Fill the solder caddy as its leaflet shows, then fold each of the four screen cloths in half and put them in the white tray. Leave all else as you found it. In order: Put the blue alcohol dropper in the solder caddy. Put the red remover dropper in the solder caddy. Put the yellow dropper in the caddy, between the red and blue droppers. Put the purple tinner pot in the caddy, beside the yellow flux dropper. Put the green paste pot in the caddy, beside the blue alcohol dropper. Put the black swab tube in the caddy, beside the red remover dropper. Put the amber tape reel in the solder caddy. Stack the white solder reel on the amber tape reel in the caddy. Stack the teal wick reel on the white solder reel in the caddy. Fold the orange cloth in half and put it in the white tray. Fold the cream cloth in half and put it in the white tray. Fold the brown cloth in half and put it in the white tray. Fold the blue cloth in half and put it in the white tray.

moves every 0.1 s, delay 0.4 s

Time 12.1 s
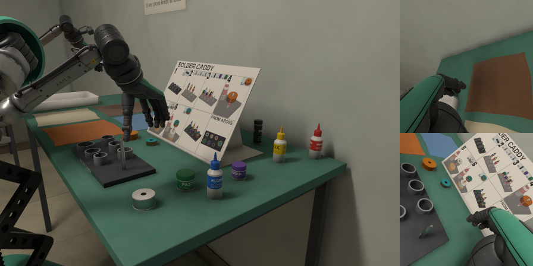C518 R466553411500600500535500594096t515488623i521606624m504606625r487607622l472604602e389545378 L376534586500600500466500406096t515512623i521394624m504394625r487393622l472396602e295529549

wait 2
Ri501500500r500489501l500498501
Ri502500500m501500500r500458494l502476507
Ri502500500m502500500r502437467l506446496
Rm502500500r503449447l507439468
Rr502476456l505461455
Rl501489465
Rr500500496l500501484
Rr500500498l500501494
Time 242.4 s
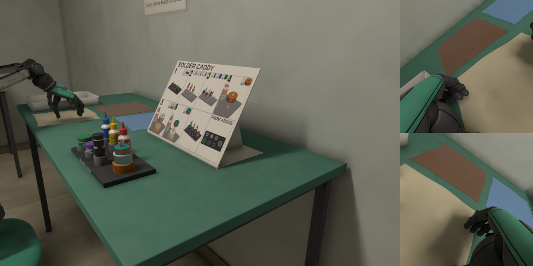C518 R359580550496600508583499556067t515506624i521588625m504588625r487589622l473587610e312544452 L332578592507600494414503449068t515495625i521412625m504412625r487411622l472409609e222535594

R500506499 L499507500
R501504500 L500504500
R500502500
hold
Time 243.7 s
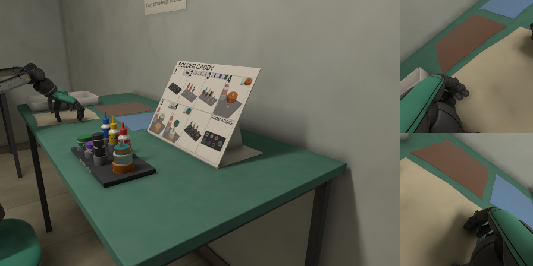C518 R358584549495600508583499556056t515514624i521583625m504587625r487583622l473585609e311544452 L332583592507600494414503449058t515490625i521418625m504415625r487416622l472415610e222536592

Ri500499500r500496500l500496500 Lt499505501i500502500m500505500r500508500l500508500
Rt500494501i500502500m500497500r500501500l500502500 Lt499512503i500495501m500498501r500499500l500498500
Rt500491501i500505500m500501500r500506500l500506500 Lt499518503i500489502m500492501r500491500l500491500
Rt500491501i500506500r500507500 Lt499517502i500488501m500491501r500489500l500489499
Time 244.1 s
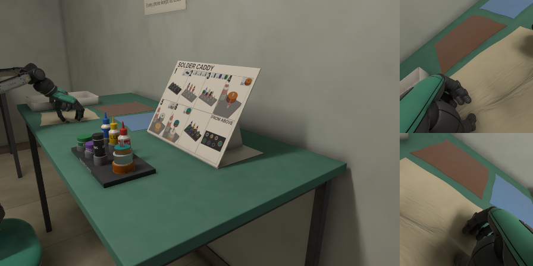C518 R359584550496600508583499556040t515524623i521575625m504582625r487576622l473578609e311544452 L332583592507600494414503449021t517465621i521432624m504427624r487426622l472425610e222536592

Rt500493500i500504500l500504500 Lt499514501m499492501
Rt500494500l500502500 Lt499512500
Rt500494500 Lt500510500m500498500
Rt500495500 Lt500509500
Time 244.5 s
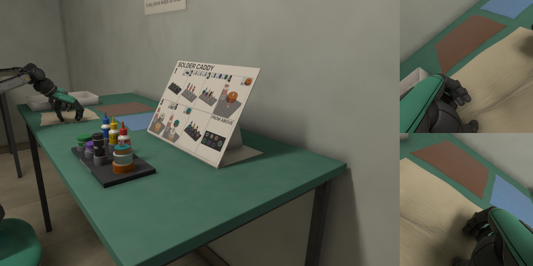C518 R359584549496600508583499556049t515517624i521579625m504581625r487579622l472582609e311544452 L332583592507600494414503449043t515480624i521423626m504422625r487421622l472419610e222536592

Rt499495500
Rm499501500
Rt500502500i500499500m500499500r500495500l500495500 Lt500497500i500502500m500501500r500504500l500505500
Rt501512499i500495500m500497500r500494500l500494500 Lt501485499i500507499m500504499r500506500l500506500
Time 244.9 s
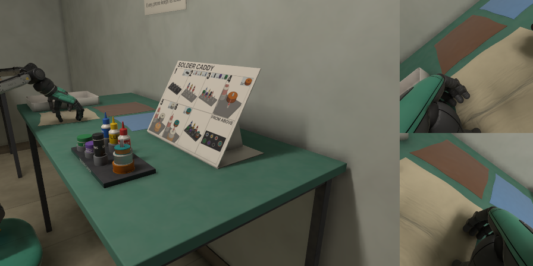C518 R359584549495600508583499556052t515514624i521581625m504581625r487582622l472584609e311544452 L332583592507600494414503449055t515488624i521419625m504419625r487418622l472416609e222536592

Rt501521497i500491499m500495499 Lt501475497i500512499m500507499
Rt502525495i500488498m500493499 Lt502471494i500513498m500508498r500504500l500503500
Rt501516497m500492499r500496500l500496500 Lt501481496i500510499m500508499r500506500l500505500
Rt500504500i500496500r500494500l500494500 Lt500496500m500507500r500508500l500508500
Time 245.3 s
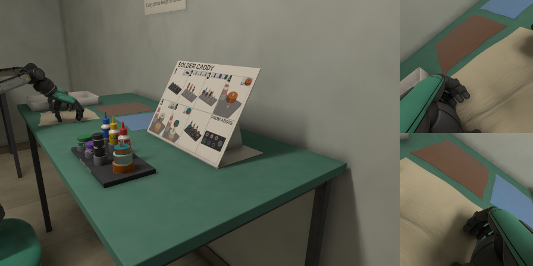C518 R359584549495600508583499556051t515514624i521580625m504581625r487578622l472579609e311544452 L332583592507600494414503449053t515488624i521422625m504419625r487421622l472420609e222536592

Rt499497502m500495500 Lt499504502r500507500l500508500
Rt499493502i500502501m500498500r500498500l500498500 Lt499508503i500498501m500501501r500503500l500503501
Rt499489502i500504501m500500501r500502500l500503500 Lt499512503i500493502m500498501r500496500l500496501
Rt499487502i500506501m500501501r500504500l500505500 Lt499514502i500491501m500496500r500493500l501493500
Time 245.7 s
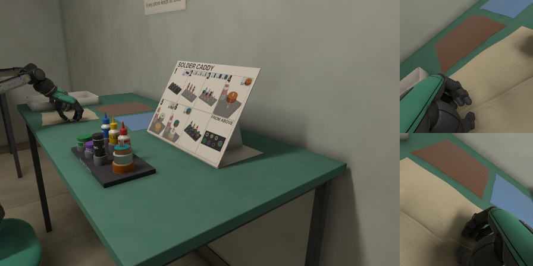C518 R359585549495600508583499556020t517536621i521568624m504574624r487573622l472575609e311544452 L332583592507600494414503449015t517462620i521435624m504429624r487429622l472426609e222536592

Rm500502501r500504500 Lt500511502i500493501m500495501
Lt500509501i500496500
Lt500508500l500499500
Rt500497501 Lt500508500
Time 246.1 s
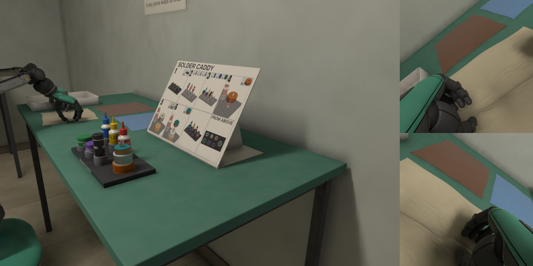C518 R359585549495600508583499556033t515525623i521572625m504573625r487573622l472575609e311544452 L332583592507600494414503449029t515473624i521430625m504429625r487428622l472426610e222536592

Rt500500501i500498500m500500501r500498500l500498500 Lt500504500i500502500m500502500r500502500l500502500
Rt500505499r500494500l500494500 Lt500496500m500501500r500506500l500505500
Rt501510498i500494499m500498500r500494500l500494500 Lt501486498i500505499m500503499l500505500
Rt501512498i500494499m500497499r500495500l500495500 Lt501478495i500509498m500505498
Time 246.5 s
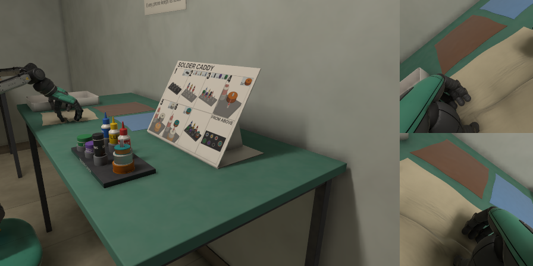C518 R359584549495600508583499556038t515521624i521574625m504573625r487575622l472577609e311544452 L332583592507600494414503449040t515481624i521426625m504426625r487425622l473423609e222536592

Rt500505499i500497499 Lt501480495m500506498l500502500
Rt499500500r500497500l500497500 Lt500492498m500504499r500502500l500503500
Rt499497501i500501501 Lt500502502i500500501m500502501r500503500l500504500
Rt500497501m500498500 Lt499507503i500498501r500504500
